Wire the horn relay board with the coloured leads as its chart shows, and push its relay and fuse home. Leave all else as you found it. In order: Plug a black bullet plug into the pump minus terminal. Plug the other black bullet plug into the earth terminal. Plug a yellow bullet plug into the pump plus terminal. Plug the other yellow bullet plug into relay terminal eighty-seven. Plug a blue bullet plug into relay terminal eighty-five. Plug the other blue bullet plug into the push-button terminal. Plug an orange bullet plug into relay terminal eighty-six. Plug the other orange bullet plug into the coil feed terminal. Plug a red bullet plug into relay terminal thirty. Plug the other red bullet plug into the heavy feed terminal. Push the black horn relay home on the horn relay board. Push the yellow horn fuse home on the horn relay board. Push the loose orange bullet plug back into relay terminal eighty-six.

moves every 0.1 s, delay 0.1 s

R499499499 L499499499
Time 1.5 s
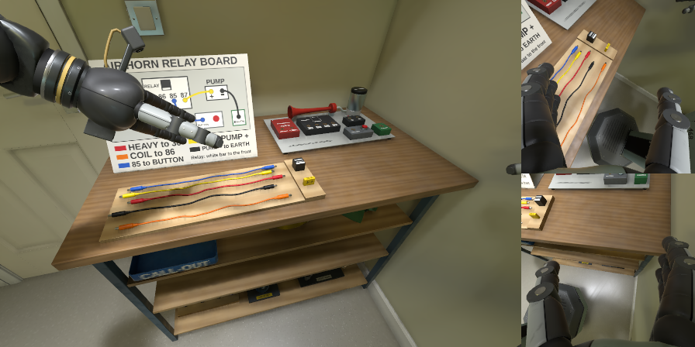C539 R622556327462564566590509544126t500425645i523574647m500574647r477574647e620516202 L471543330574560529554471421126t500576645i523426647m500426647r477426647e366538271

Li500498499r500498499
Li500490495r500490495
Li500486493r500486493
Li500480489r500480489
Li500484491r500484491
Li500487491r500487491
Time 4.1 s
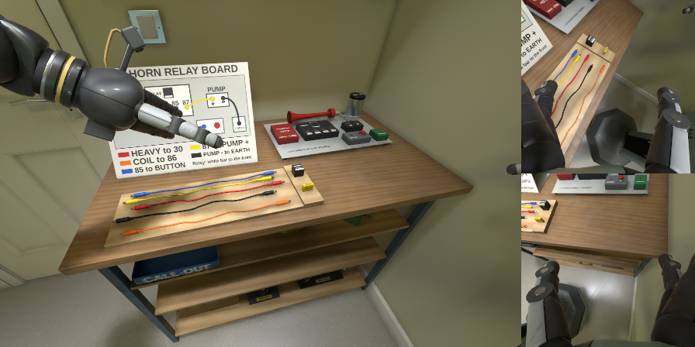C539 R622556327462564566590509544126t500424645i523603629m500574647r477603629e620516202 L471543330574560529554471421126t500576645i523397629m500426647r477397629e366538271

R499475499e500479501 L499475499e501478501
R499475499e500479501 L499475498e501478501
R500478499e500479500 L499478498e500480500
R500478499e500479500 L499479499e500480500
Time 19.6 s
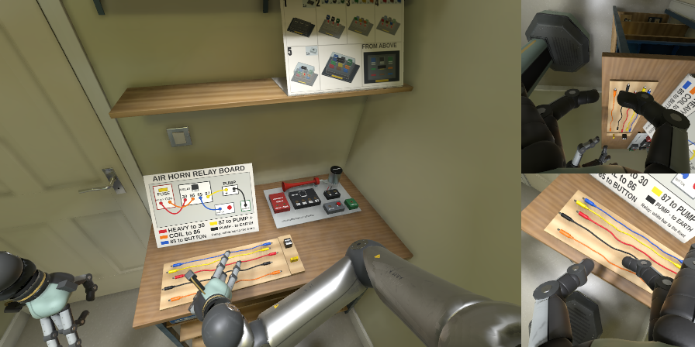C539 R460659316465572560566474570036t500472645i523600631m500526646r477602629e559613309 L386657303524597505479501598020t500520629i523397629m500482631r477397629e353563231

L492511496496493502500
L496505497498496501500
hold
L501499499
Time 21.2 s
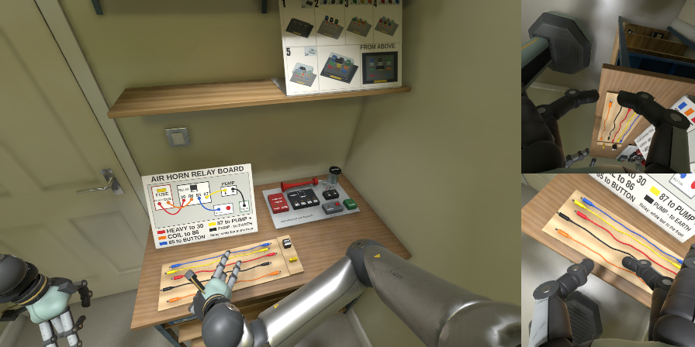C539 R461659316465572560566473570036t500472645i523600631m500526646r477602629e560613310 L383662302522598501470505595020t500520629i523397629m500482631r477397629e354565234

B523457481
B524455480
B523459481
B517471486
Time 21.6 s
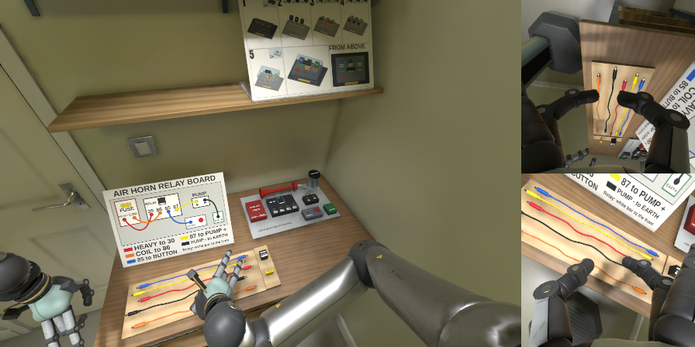C539 R460659315465572560567475570036t500472645i523600631m500526646r477602629e557613306 L382661301521598501470506595020t500520629i523397629m500482631r477397629e350565231

B509484492
hold
hold
hold
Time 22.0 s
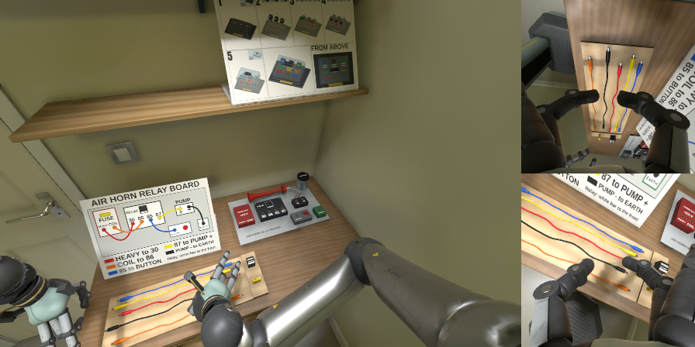C539 R459659315465572560566474570036t500472645i523600631m500526646r477602629e558612309 L381662300521598501470506595020t500520629i523397629m500482631r477397629e352564233

hold
hold
hold
hold
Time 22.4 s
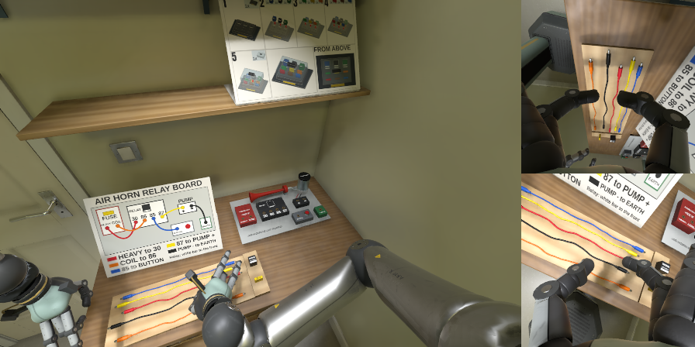C539 R460659316465572560566474570036t500472645i523600631m500526646r477602629e560613309 L383662302522598501470506595020t500520629i523397629m500482631r477397629e353565234

hold
hold
R501501498 L501501499
R503511498 L503510499
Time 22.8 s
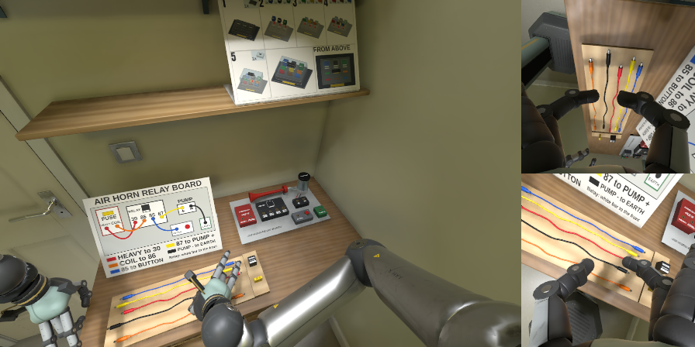C539 R460659316465572560566474570036t500472645i523600631m500526646r477602629e559613309 L382662301522598501470505595020t500520629i523397629m500482631r477397629e353565234

R504523496 L505521497
R504535493 L505532495
R503541492 L504537495
R503536493 L504532494
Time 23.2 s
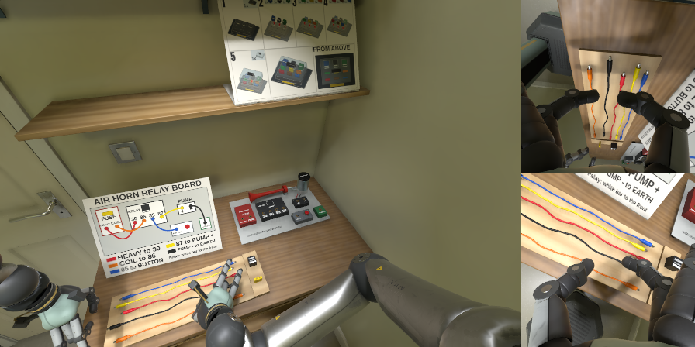C539 R460671314465572560566474570036t500472645i523600631m500526646r477602629e561618304 L383673300522598501470506595020t500520629i523397629m500482631r477397629e353568235

R503525495 L504522496
R503513496e503505494 L502512498
hold
hold
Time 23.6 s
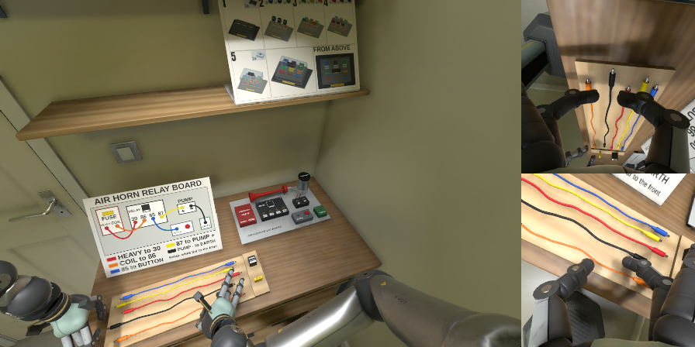C539 R461680312465572560567474570036t500472645i523600631m500526646r477602629e563624297 L384682299522598501470506595020t500520629i523397629m500482631r477397629e355572238

hold
L502506499501499500500
L503513500
L503519501500499500500
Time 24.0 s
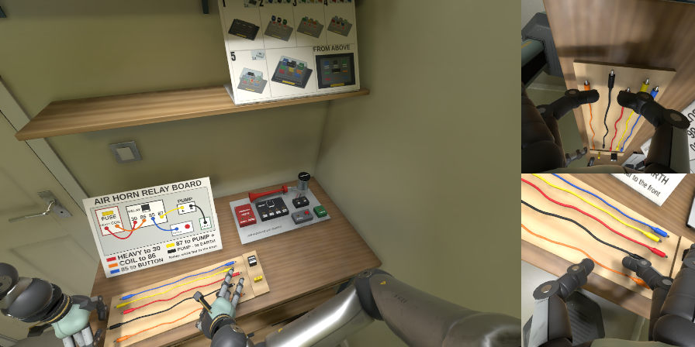C539 R461680312465572560566474570036t500472645i523600631m500526646r477602629e563623297 L384684299522598502470505595020t500520629i523397629m500482631r477397629e355572237

L502521502
L503519500500499501500
L502513500
L503507499
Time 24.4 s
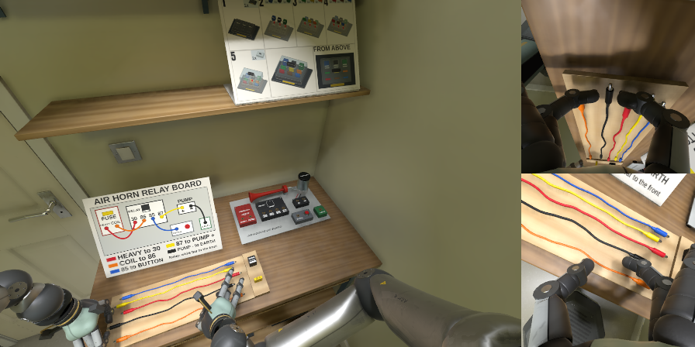C539 R461680312465572560566474570036t500472645i523600631m500526646r477602629e563623297 L385692300522598502469505595020t500520629i523397629m500482631r477397629e356577240

R501499499 L504502500
L503500500500500500500
L501501500
hold
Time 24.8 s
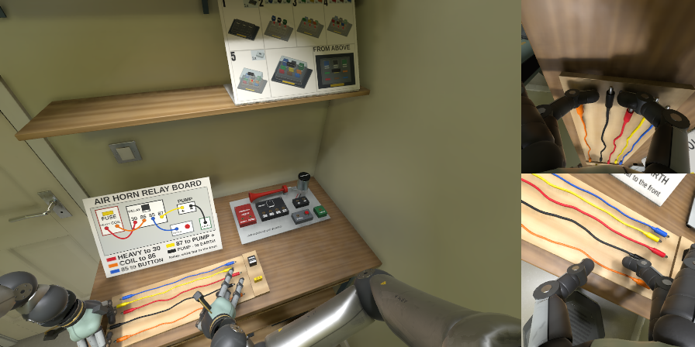C539 R461680312465572560566474570036t500472645i523600631m500526646r477602629e563623297 L386694300521598502468505595020t500520629i523397629m500482631r477397629e357578241

L501500499
Lt500501500
hold
Lt500499501m500502500
L501500499t500496501m500505500
L501501499
Lt500496501m500505500
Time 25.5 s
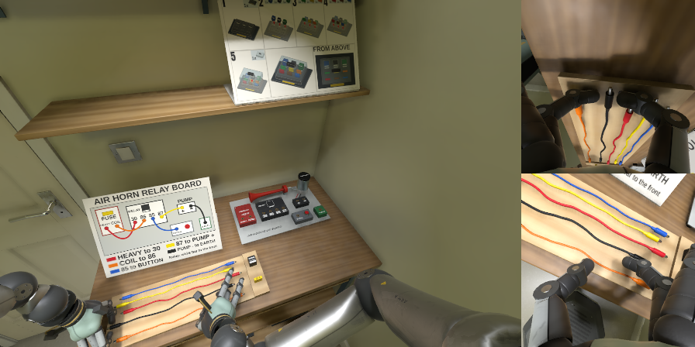C539 R461680312465572560566474570036t500472645i523600631m500526646r477602629e563623297 L386694300521598502468505595019t500519628i523397629m500482631r477397629e357578242

Lt500497501m500505500
Lt500497501m500505500
Lm500505500
Lt500501500m500501499
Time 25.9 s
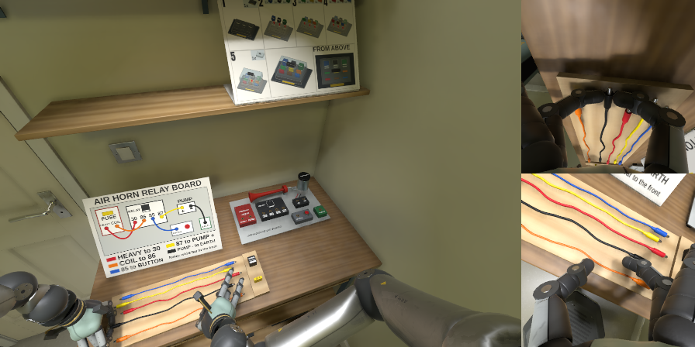C539 R461680312465572560566474570036t500472645i523600631m500526646r477602629e563623297 L386694301521598502468505595009t500515629i523397629m500488631r477397629e357578242

Lt500500499i500502501m500503498r500502502
L501498498t500499499i500506505m500505497r500506505
L501495498t500498499i500506505
L501492500t500497499i500506505r500506505
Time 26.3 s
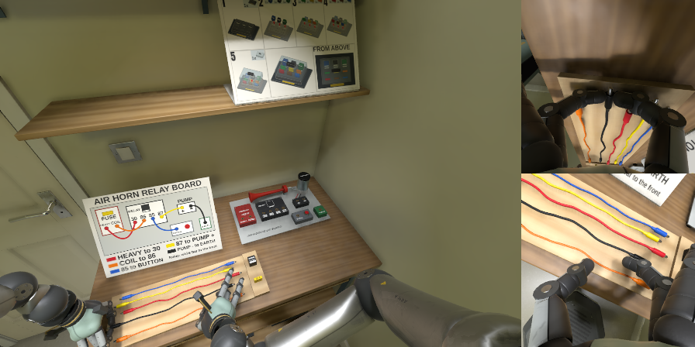C539 R461680312465572560566474570036t500472645i523600631m500526646r477602629e563623297 L386694300521598502468505595007t500515628i523400631m500490630r477399631e357578241

L501491500i500506505m500503499r500506505
L501493499i500507505m500502500r500506505
Lr500503502
Li500503502r500499499
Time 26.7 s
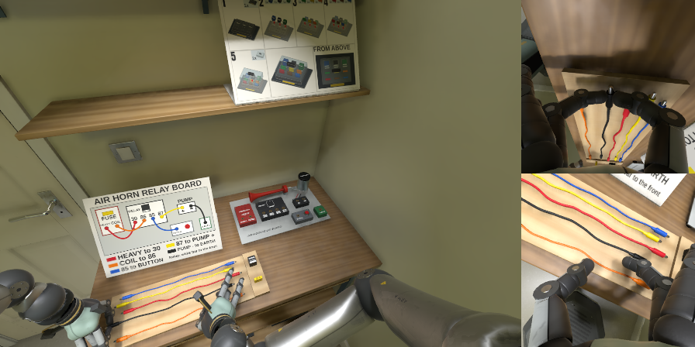C539 R461680312465572560566474570036t500472645i523600631m500526646r477602629e563623297 L386692300521598502468505595005t500514628i523406636m500492630r477405636e356577241

hold
Lt500497499m500504498
R502500499 L502498499t500496499i500503502m500506497r500498498
R502500500 L502495499t500496498i500505503r500499500
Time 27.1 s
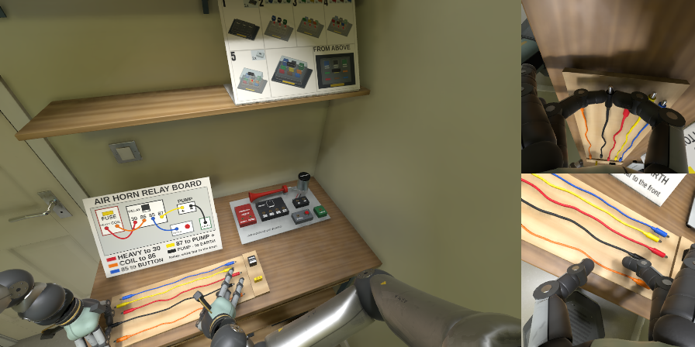C539 R461680312465572560566474570036t500472645i523600631m500526646r477602629e563623297 L386691300521598502468505595005t500514628i523409639m500491631r477409638e356577241

L501485500501500497500i500506503m500507496r500501500
L500475499503500494500i500505503r500501500
L499463498504500491500i500506503r500503502
R501499498 L500452499505500489500i500506503r500507504
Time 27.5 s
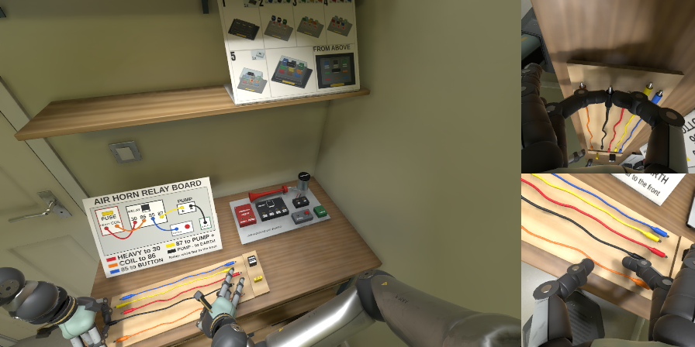C539 R461681312465572560566474570036t500472645i523600631m500526646r477602629e563624296 L386686300526597504468505595004t500514629i523415642m500491631r477411639e355574237

L500446499506500486500t500495497i500504502m500508496
L500445499507501484500t500494497i500504501m500509495r500504502
L500446499507501484500t500493496i500502501m500510494r500503501
L502446500507500484500t500492496m500512493r500503501
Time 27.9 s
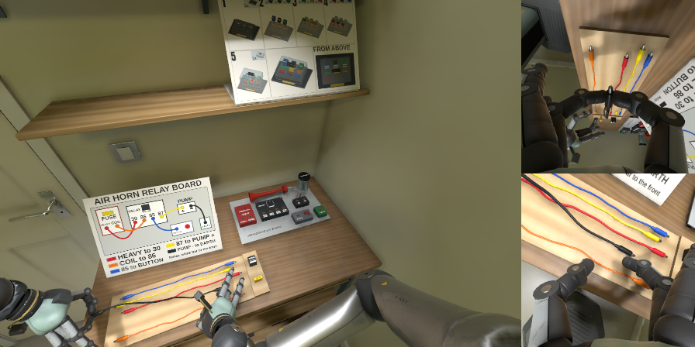C539 R461681313465572560566474570036t500472645i523600631m500526646r477602629e563624297 L386664300544589511469503595004t500514629i523421644m500492631r477417643e352563226

L509452502506500486500t500492495m500513492r500504502
L517458505505501487500t500491495i500501500m500514491r500504502
L526465508505501489500
L531471509504500491500
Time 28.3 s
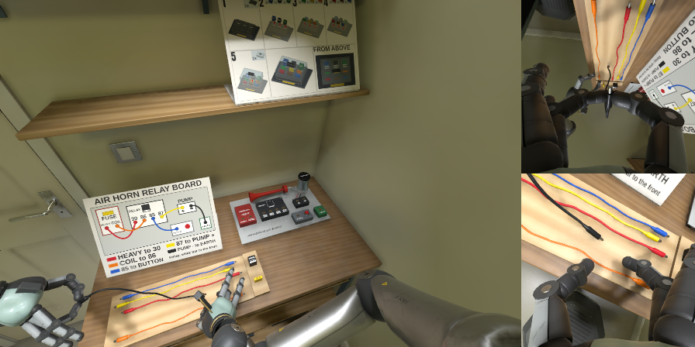C539 R461681313465572560566474570036t500472645i523600631m500526646r477602629e564624297 L389645301560578518470501595004t500513629i523422645m500492631r477420644e352557218

L534475510503500493500t500493495m500512492
L534478509502500495500t500493496m500511493
L532482508t500496497i500501501m500507496r500501500
L529485508
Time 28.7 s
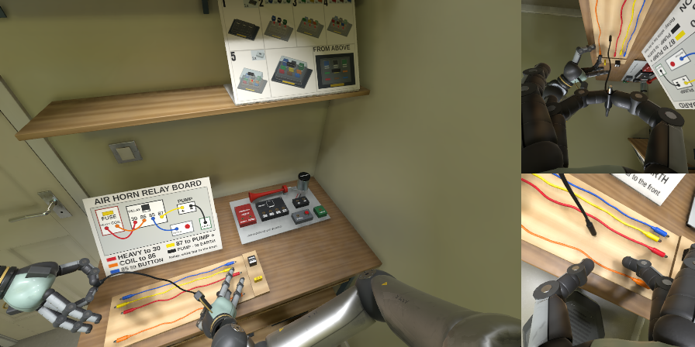C539 R461681313465572560566474570036t500472645i523600631m500526646r477602629e564624297 L404631306569569522470500595004t500513629i523423645m500492631r477422645e352556217

L525489507i500500501
L520492505
L512495503
hold
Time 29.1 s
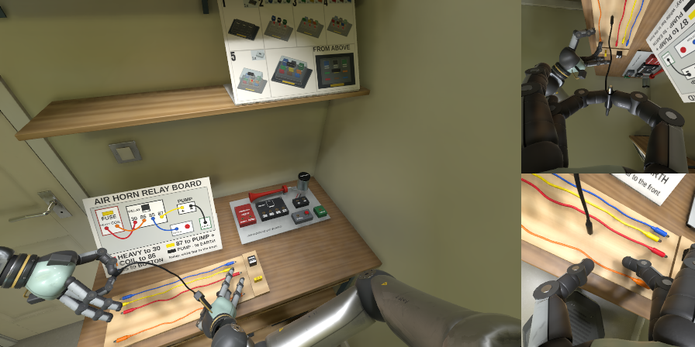C539 R461681313465572560566474570036t500472645i523600631m500526646r477602629e563624297 L414627309569568522470500595004t500513629i523422646m500492631r477423645e352557220

Lt500496498i500499499
hold
hold
hold
